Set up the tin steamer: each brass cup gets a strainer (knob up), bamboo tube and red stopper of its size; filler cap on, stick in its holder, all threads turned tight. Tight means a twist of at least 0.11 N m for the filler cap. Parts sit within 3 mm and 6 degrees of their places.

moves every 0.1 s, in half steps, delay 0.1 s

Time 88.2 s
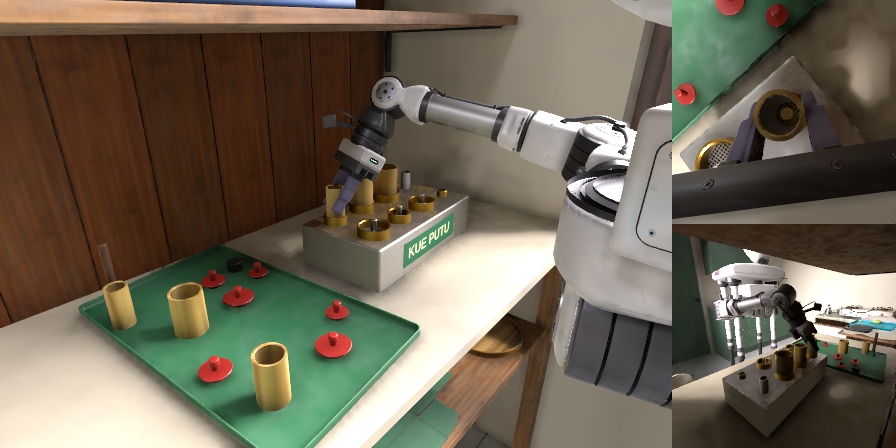C523 R496574443450584481464500593034e596541400

R500500500500500500527
hold
hold
hold
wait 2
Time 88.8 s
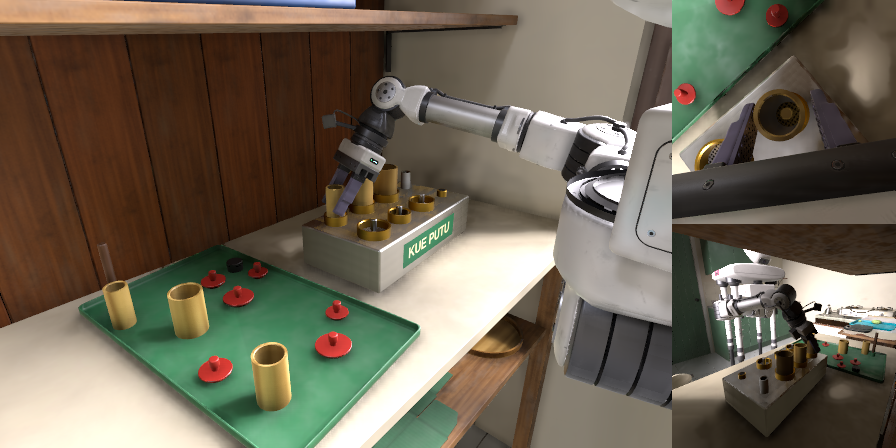C523 R496574443450584481464500593058e596541400

R500496500
R499478499
R499456499
R500442500
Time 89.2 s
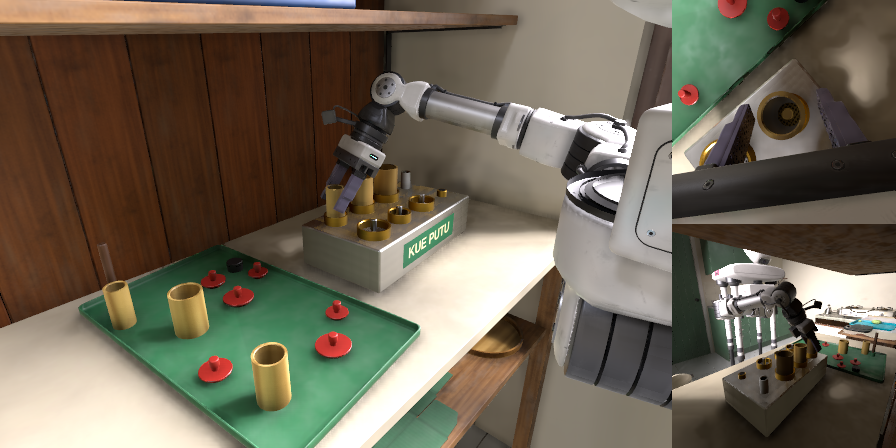C523 R496571443450584480464500593061e596540400

R499438499
R481456491497496506500e487484502
R464478477495492514500e490506504
R451492456491486521500e492530509
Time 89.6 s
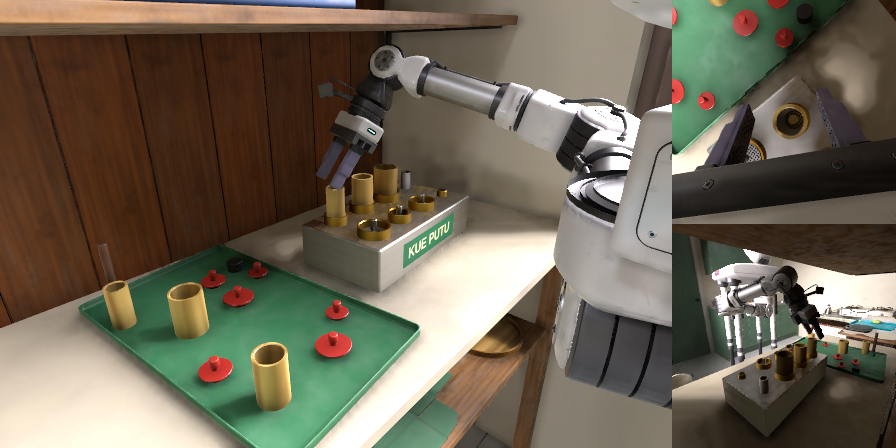C523 R494560441447582479462500593061e593535400

R449496435489480523500e495542509
R463500412491476519500e506538503
R479504397493474513500
R492504393497474506500
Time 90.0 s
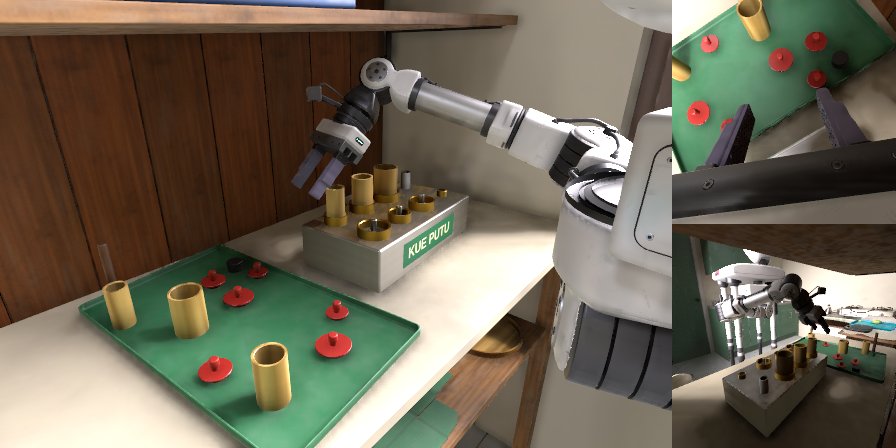C523 R484560425441572464448500586061e593542401

R498508390500474500500
R499514391501474496500e510500496
R499518394504474493500
R499522394505474491500
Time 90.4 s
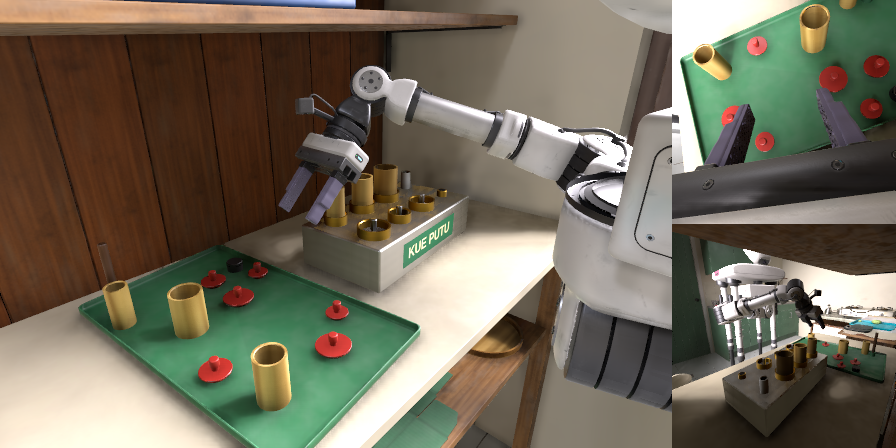C523 R484562402449573454433499574061e595545400

R495526395510472490500
R492530398513472490500
R491532400513472490500
R488536403514472488500e452476515
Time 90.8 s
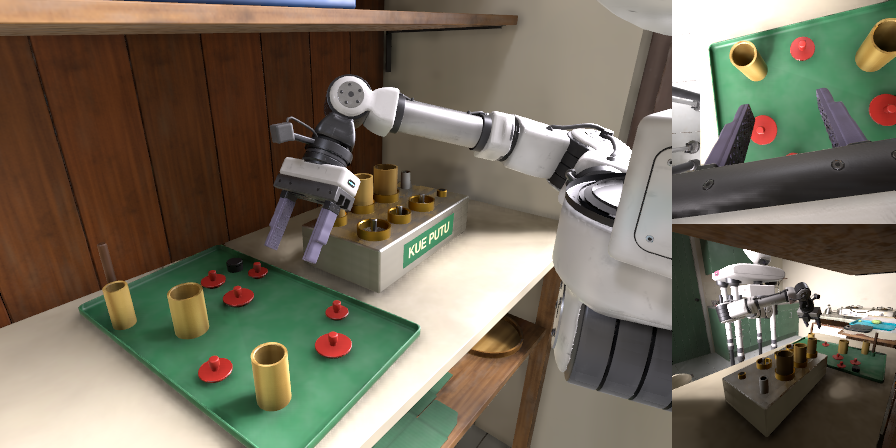C523 R482568379464580451419499559061e592543402

R485538406515472490500e442466514
R484538413517472491500
R485534420515474493500
R487526438513480495500
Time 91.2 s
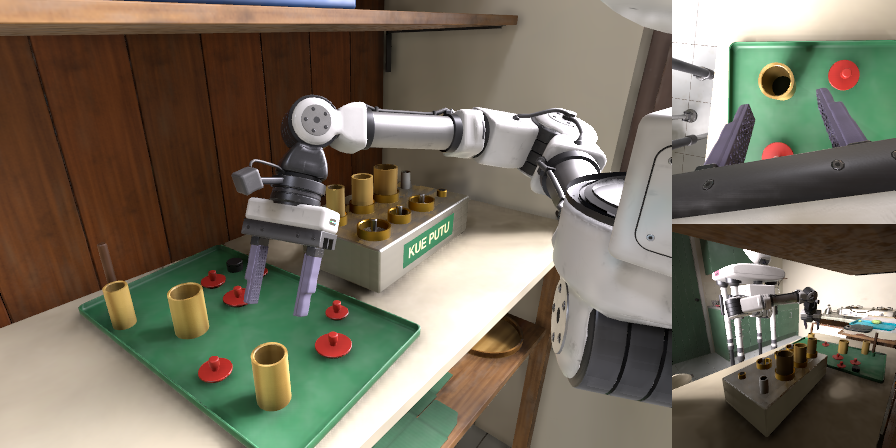C523 R479576359481587456409500540061e580537405

R491520458508486497500
R495510479
hold
R500500500500500500500
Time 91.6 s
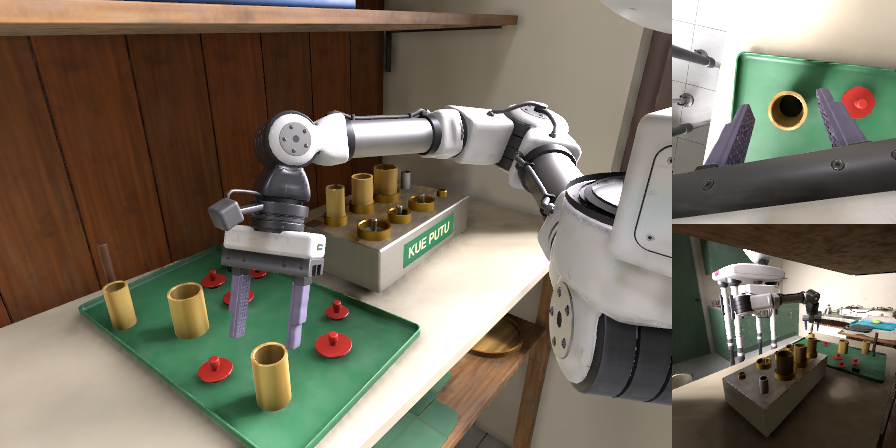C523 R477579351486590459405500533061e570535406

hold
R500504500
R501524501
R501546501
R500554500
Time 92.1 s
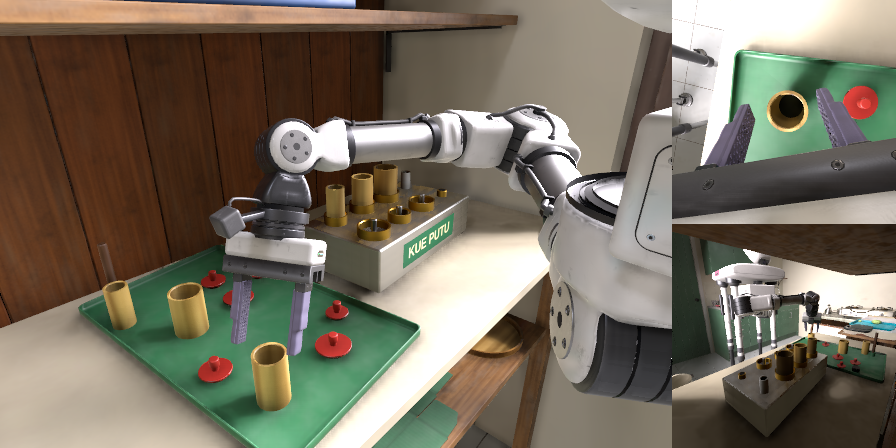C523 R478583351486590459405500532061e570536406

R500552500
R499546501e503514503
R499540501
R501524501
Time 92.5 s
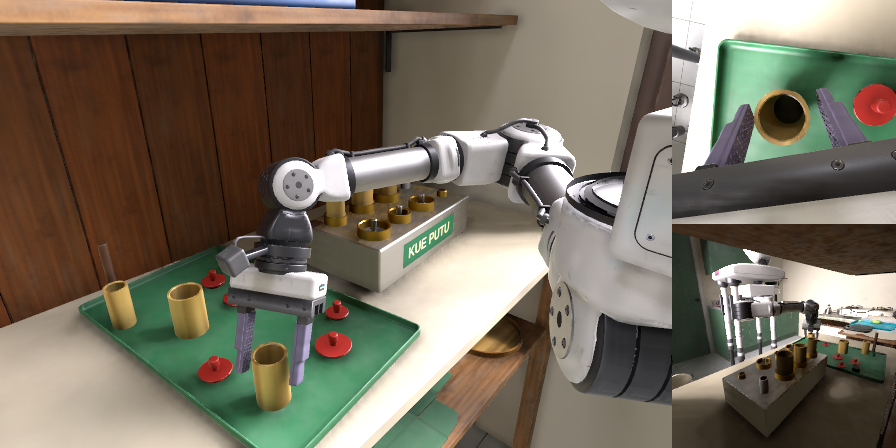C523 R477594351486590459405500532061e570541407

hold
R500502500
hold
R500500500500500500460
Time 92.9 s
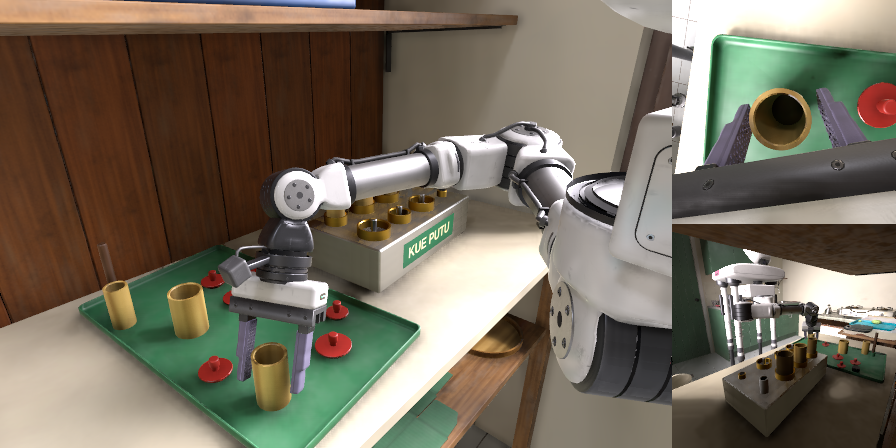C523 R477596351486590459405500532061e570542407

R500498500500500500460
R500500500500500500460
R500500500500500500460
R500500500500500500460
